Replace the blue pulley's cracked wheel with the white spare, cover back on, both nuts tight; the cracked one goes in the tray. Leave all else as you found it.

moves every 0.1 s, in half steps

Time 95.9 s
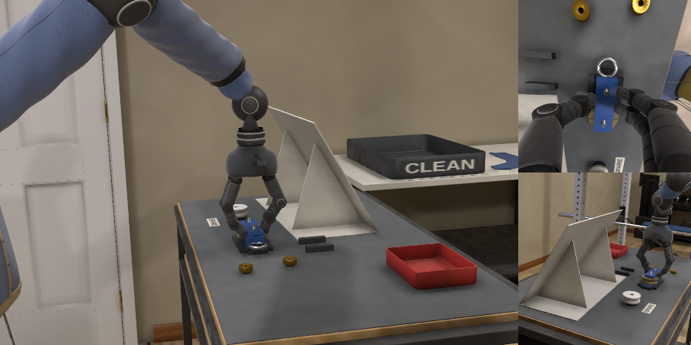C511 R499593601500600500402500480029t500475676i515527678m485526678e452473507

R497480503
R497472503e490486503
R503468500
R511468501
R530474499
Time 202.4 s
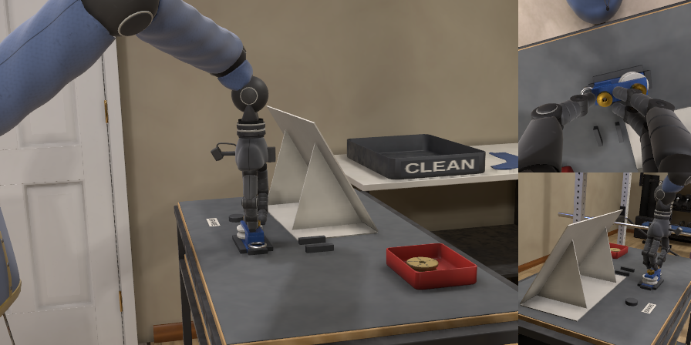C511 R500588597500600500501500600027t500473677i515523678m485524678e453477500

R498500501500400500500
R498496501500400500500e482474512
R497498503500400500500
R497496503500400500500e481472515
R498498501500402500500
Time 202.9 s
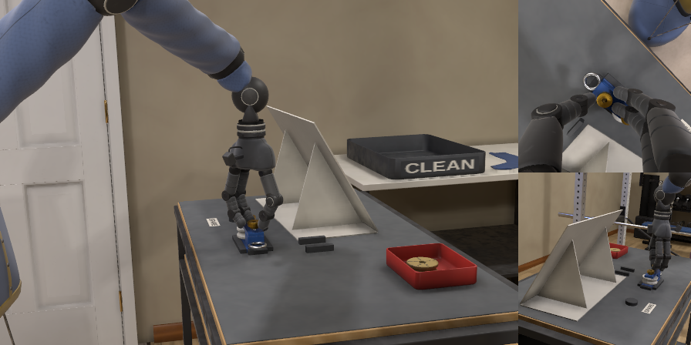C511 R499588597500600500420500560028t500473677i515524678m485524678e448469504

R498496501502402499500e480472516
R498498501502400499500
R498496501500400500500
R498498501500402500500e479474522
R498498501500402500500
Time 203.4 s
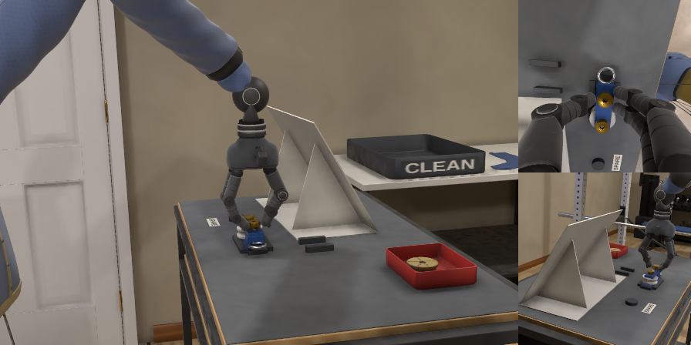C511 R500588597500600500404500471028t500473677i515524678m485524678e441461509

R496498501500402500500
R498498501502400499500e476474524
R498496501502398499500
R497496503500396500500
R498498501500396500500e474476531
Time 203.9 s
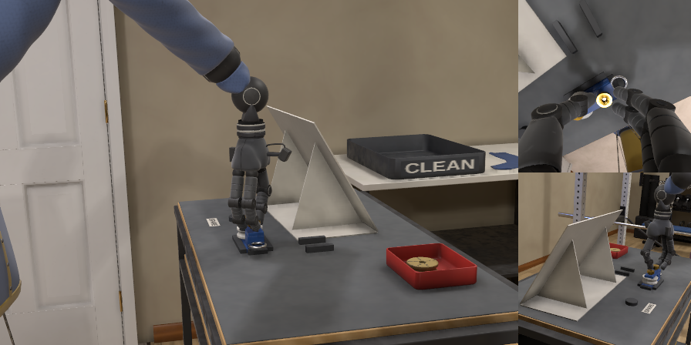C511 R499588597500600500470500405028t500473677i515524678m485524678e434453517

R498498501500396500500
R498496501502396499500
R498496501502396499500e473478534
R497498500500396500500
R498498501500396500500
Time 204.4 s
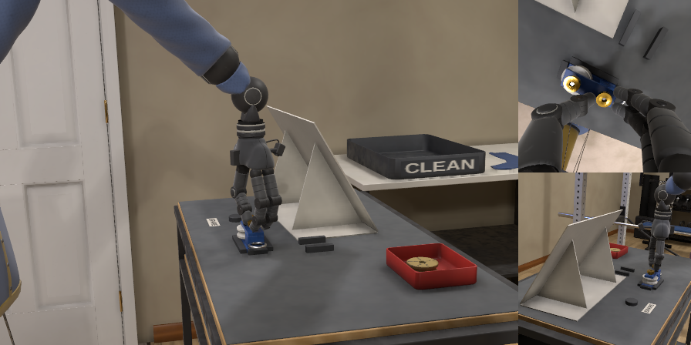C511 R499588597500600500563500423028t500473677i515524678m485524678e425446527

R498498501500396500500
R498498501500404500500e476486540
R498496501500440500500
R498496501500480500500
hold
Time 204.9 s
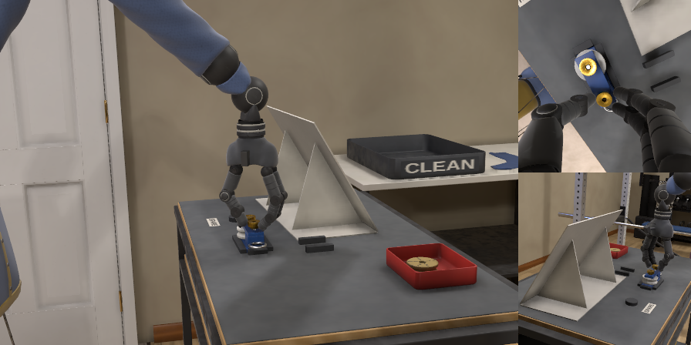C511 R500588597500600500595500469028t500473677i515524678m485524678e420442534

hold
Rt500505500i500496501m500495500
Rt500501500m500494500e514508489
R497498503i500495500
Ri500494499m500494499
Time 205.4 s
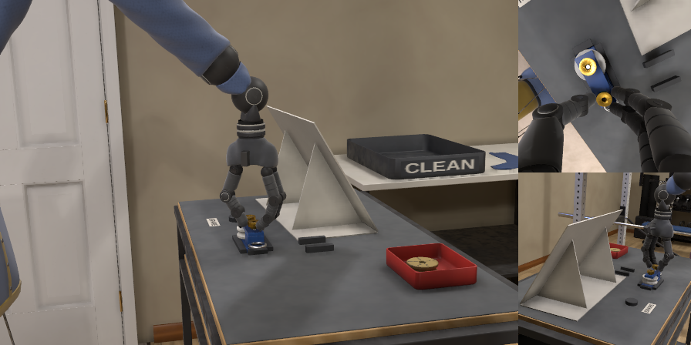C511 R499588597500600500595500468023t500474677i515520678m485519678e421443533

R498498504500502500500i500494499m500494499
Ri500495500m500495500
R497498503500502500500i500501500m500499500
R497498503500506500500t500505498i500499499m500499499
R497498503500512500500t500508497i500496498m500496498
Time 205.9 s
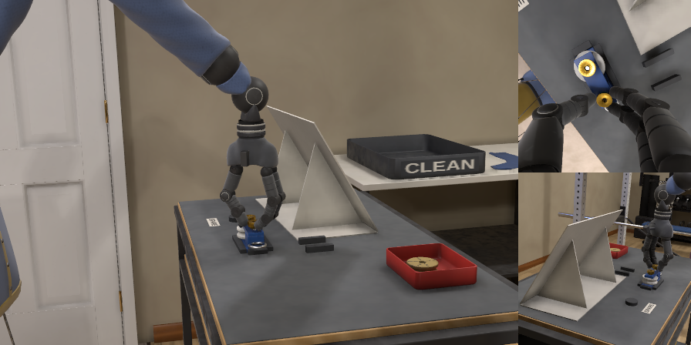C511 R499588597500600501593500464019t500475677i515517678m485517678e421443532

R498498501500522500500t500510496i500493497m500493497
R498498501500554500500t500509498
R498498501500586500500t500505499i500496499m500495499
R498496501500600500500m500495498
R497496503499602498500t500507498i500496499m500494498e533524468
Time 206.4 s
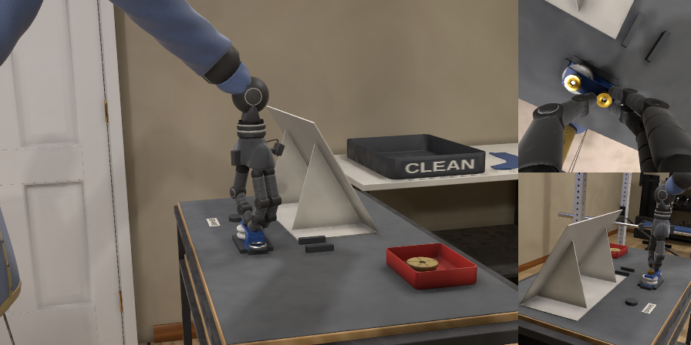C511 R500588597500600501551501414017t500476677i515516678m485516678e427447524

R498498504499604498500t500509497i500495498
R498498504500604500500e533530471
R497498503500602500500
R497498503498602501500
R498498501498604501500
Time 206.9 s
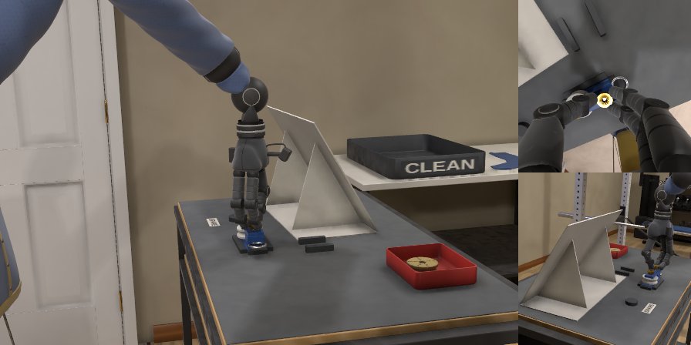C511 R499589597500600500456501410017t500477676i515516678m485516678e435454515

R500498503500604500500e531532475
R497498503499602498500
R497496503499604498500
R498498504500602500500e529534479
R497498503500600500500
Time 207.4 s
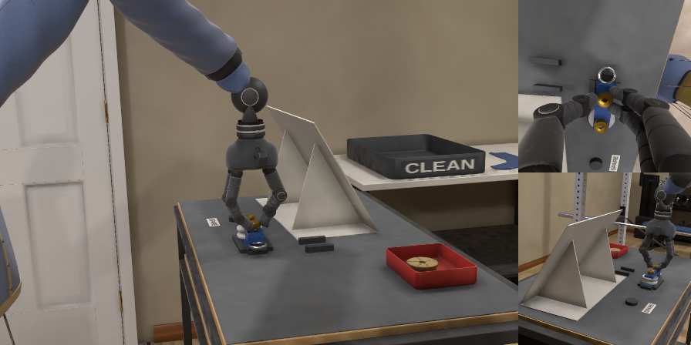C511 R499589597501600501401501485017t500477676i515516677m485516678e442462508

R497498503500598500500
R500498503500600500500e527532486
R498498504498598501500
R497498503498598501500
R498498501500598500500e523532487
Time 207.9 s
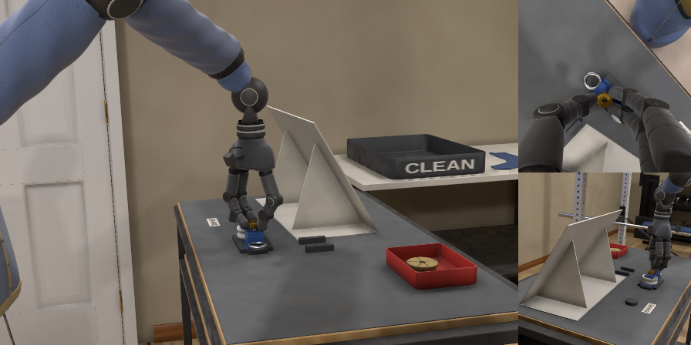C511 R499589597500600501429500571017t500477676i515516677m485516678e449471503

R498496501500598500500
R497498503500600500500
R500498503500598500500e519530492
R498498501500598500500
R497498503498598501500
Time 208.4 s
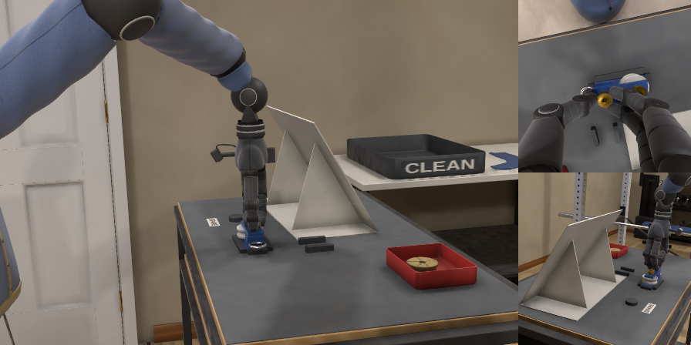C511 R499589597501600501515499599017t500477676i515516677m485517678e454478499

R498498501498600501500e519530495
R500498503500598500500
R497498503499598498500e516526495
R497498503500592500500
R498498504500556500500
